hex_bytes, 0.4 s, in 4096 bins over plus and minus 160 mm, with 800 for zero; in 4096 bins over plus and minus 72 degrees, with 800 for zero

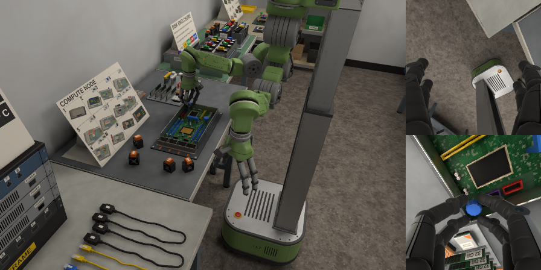R -35 805 1421, 1 100 8, -69 7 -72, 13, tips 19 -14 146, 18 15 147, -18 14 147, -18 -14 146. L 129 684 752, 0 100 0, -58 0 81, 126, tips 18 74 147, 18 -74 147, -18 -74 147, -18 74 147. Base. Camera 863, 2 58 82, 100 -4 0

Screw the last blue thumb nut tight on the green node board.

802809806809809280E4D800800800800800800800800800800800800800800800800800800000800800800800800800800800800800800800800800800
